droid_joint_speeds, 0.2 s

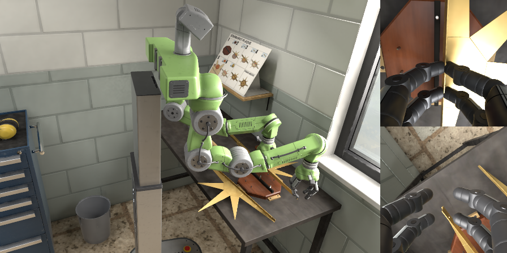R joints 9 -7 72 46 122 146 -47, 524 -275 978, 0 1 -100, -94 35 0, 24, tips 18 -20 146, 18 20 146, -18 20 146, -18 -20 147. L joints -26 -9 68 48 130 132 -10, 487 0 934, 4 1 -100, 98 21 4, 0, tips 18 6 145, 18 -5 146, -18 -5 146, -18 5 146. Torso joints 771. Base. Camera -238 -1169 1864, 23 84 -48, 97 -24 5

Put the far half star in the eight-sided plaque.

[0.05, 0.06, -0.06, -0.03, 0.05, -0.03, -0.01, 0.81, 0.000, 0.000, 0.000, 0.000, 0.000, 0.000, 0.000, 0.000, 0.000, 0.000, 0.000, 0.000, -0.04, 0.08, -0.05, -0.05, -0.01, -0.01, 0.04, 1.00, 0.000, 0.000, 0.000, 0.000, 0.000, 0.000, 0.000, 0.000, 0.000, 0.000, 0.000, 0.000, 0.000, -0.002, 0.001, 0.00]
